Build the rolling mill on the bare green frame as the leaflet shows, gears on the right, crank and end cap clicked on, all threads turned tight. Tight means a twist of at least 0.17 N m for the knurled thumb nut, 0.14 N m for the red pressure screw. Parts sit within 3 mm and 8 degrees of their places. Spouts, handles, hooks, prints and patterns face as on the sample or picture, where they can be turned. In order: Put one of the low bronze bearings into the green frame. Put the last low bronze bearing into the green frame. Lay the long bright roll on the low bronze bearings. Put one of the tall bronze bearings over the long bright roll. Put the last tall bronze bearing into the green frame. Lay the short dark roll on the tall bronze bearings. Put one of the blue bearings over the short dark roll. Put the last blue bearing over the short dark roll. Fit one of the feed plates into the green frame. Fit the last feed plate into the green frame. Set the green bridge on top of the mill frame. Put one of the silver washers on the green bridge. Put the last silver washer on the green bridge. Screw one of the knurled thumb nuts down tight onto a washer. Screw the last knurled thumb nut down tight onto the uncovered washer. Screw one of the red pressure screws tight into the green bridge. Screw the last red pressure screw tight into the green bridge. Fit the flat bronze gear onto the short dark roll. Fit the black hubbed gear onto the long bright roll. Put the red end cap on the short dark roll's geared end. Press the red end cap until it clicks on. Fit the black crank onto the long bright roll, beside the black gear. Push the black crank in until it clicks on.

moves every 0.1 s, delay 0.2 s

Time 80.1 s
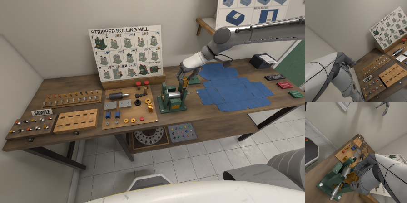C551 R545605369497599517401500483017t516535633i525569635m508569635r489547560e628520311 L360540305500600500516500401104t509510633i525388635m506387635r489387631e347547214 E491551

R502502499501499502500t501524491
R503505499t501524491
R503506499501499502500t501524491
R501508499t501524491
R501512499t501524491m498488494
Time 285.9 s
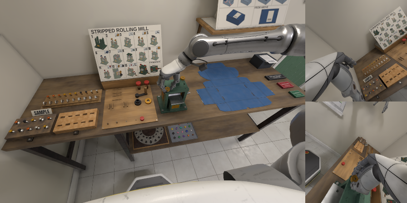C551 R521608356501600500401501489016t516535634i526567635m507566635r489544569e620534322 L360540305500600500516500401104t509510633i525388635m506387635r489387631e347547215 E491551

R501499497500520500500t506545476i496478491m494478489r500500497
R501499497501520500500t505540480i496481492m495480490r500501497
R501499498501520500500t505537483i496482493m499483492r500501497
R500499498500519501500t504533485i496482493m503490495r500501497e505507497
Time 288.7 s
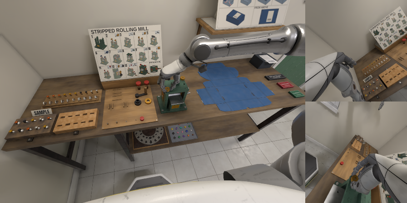C551 R522608356501600500400501496013t516536634i527566635m502563633r489543568e621533321 L360540305500600500516500401104t509510633i525388635m506387635r489387631e347547215 E491551

R501499497500520500500t503534485i495482493m499486494r500501497
R501499497500520501500t502529488i497484494m500489495r500501497
R501500497500520501500t502525491i497486495m500491496r500501497
R500500497500520500500t501522493i497488496m500492497
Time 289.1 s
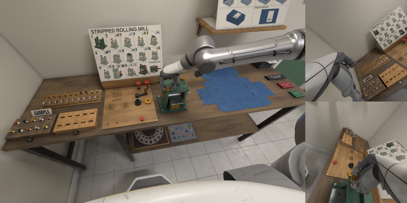C551 R521608356501600500403501524014t516535634i527567636m506565634r489544564e624532318 L360540305500600500516500401104t509510633i525388635m506387635r489387631e347547215 E491551

R500499497500520500500t501520493m500492497r500501498e500510501
R500500498501520500500t501520493r500501499
R501500498501520500500t501521492
R501499498500516500500t502526490i496486495m500489495r500501500
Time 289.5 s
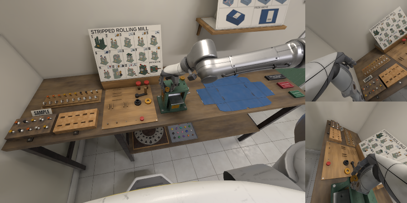C551 R521608356500600499413500550016t516534634i527566636m507566635r489546561e626536317 L360540305500600500516500401104t509510633i525388635m506387635r489387631e347547215 E491551

Rt502530488i496484494m499486493
Rt503534486i496482493m499482492
Rt503536484i496482492m499481491
Rt503536484
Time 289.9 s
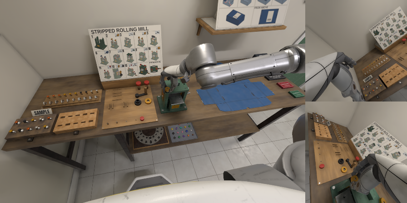C551 R521608356500600500425500567015t516535634i527565635m507568635r489547560e626540318 L360540305500600500516500401104t509510633i525388635m506387635r489387631e347547215 E491551

Rt503534485i496483493m499482492
R501499500500501500500t502526490i497487495m499487494
R501499500500504500500t500509498i499496499m500495499
R501499500501503500500t500499500i500501500m500501500
R502500499500484500500
R502501499499462500500i499501500e498471498
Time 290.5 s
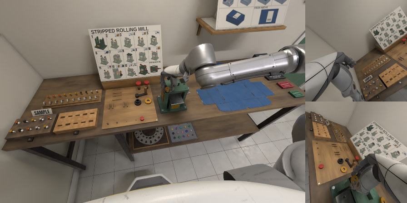C551 R521607356500600500427500568017t516534635i527565635m507568636r489547560e625540318 L360540305500600500516500401104t509510633i525388635m506387635r489387631e347547215 E491551

R502500500500454500500t500500499i499501500m500501500
R502499501500457501500t500498500i500502500m500502500
R501499500500459500500t499495500i499504500m500505500r500499503e485494512
R500498499500456500500i499504499m500504500r500497506e486517516
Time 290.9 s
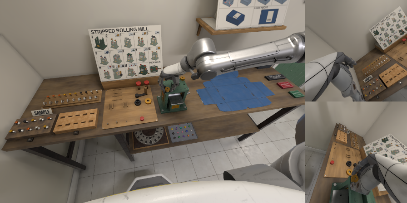C551 R521608356501600500404501527021t516533634i527569636m507570635r489547560e624532318 L360540305500600500516500401104t509510633i525388635m506387635r489387631e347547215 E491551

R500498497499457501500t500502500i498499500m500497500r500497510
Rt501506500i499500500m500495500r500498508
R500498498499494500500i500501500m500495500
R501499498499505500500t501505500m500495500
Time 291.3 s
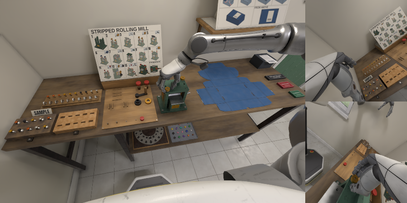C551 R521608356500600501404500471025t515531634i526572636m507571636r489543569e619534323 L360540305500600500516500401104t509510633i525388635m506387635r489387631e347547215 E491551

R501499498500508500500t501509497i500495499m500496498
R501500499500513500500t502522492i498487497m499490495r500500497
R501500499500517500500t504534485i497482495m499484492
R501499498500519500500t505542479i497480493m499480490r500500497
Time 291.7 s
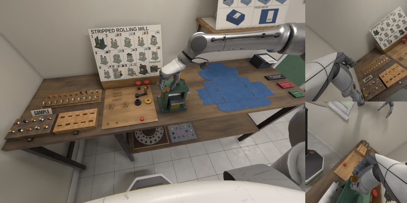C551 R521607356500600500403500477019t516534634i526569635m507568635r489543571e619535323 L360540305500600500516500401104t509510633i525388635m506387635r489387631e347547215 E491551

R501499498500520500500t506545475i497479491m499479489r500500497
R500499499500520500500t506544476m499478489r500500497e505492494
R500499499501520500500t506544476r500500497
R500499499501520500500t506544476i496480492r500501497
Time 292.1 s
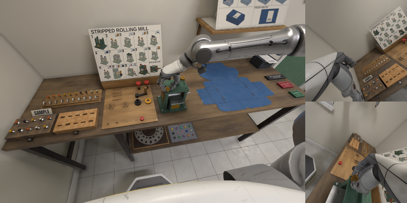C551 R522608356500600499400500504015t516536634i526567634m506567635r489543567e621532321 L360540305500600500516500401104t509510633i525388635m506387635r489387631e347547215 E491551

R501499498500521500500t505543476i496481492m498479489r500501497
R501499498500521501500t505541478i496482493m497480490r500501497
R501499498500521501500t505539480i497484494m496481491r500501498
R500499498501520500500t504538481
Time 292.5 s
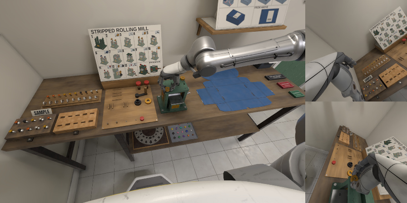C551 R521608356501600500405501531016t516535634i526567634m510568635r489544563e624532318 L360540305500600500516500401104t509510633i525388635m506387635r489387631e347547215 E491551

R500499499501520500500t504536482m499483492r500502499
R500499499500520500500t504536483
R499499499500520500500t502526490i497489496m500488495
R499499499500516500500t501508498i499497499m500496499r500499500
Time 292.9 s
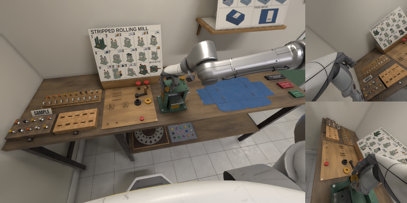C551 R521608356500600500417500555015t516536634i527567635m506567635r489546561e626537317 L360540305500600500516500401104t509510633i525388635m506387635r489387631e347547215 E491551

R500499499500506500500t500500499i500501500m499500500r500499501
R501500499500482500500t500500499m500500499e498486499
R501500499500461499500i500502500m500500499
R502499500500455500500t500501500m500501500e487461504
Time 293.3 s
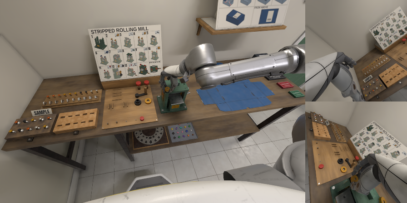C551 R521608356500600499425500566019t516533634i527568635m506568635r489546561e626540318 L360540305500600500516500401104t509510633i525388635m506387635r489387631e347547215 E491551

R501498501500459501500t500498500i500503500m500503500
R501498501500459500500t499497500i500503500m500504500e485498513
R500499500500455500500m500502500e485522518
R500499497499458501500t500501501i498499501m501498501r500498510
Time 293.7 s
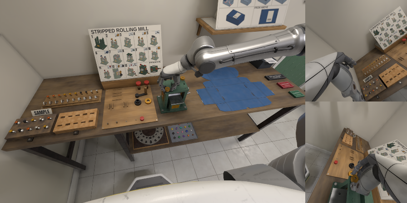C551 R522608356500600500401500513022t516532634i527571635m506571635r489546561e622528319 L360540305500600500516500401104t509510633i525388635m506387635r489387631e347547215 E491551

Rt500503501i498497501m501496501
R501498498499496500500t501504500i499496500m501496500
R502499498499506499500t500499500i500495500m500494500
R502499498500509499500t500504499i500498499m500498499
